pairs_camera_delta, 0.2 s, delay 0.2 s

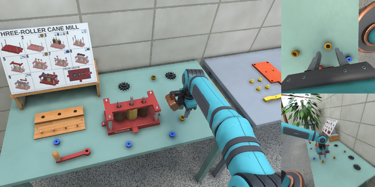R 219 92 1033, -4 70 72, 26 70 -66, 47. Camera 869, 4 -69 -72

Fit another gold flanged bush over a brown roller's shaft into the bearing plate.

position x=+3 y=+18 z=+18 rotation rx=+0.2 ry=+0.3 rz=-0.2
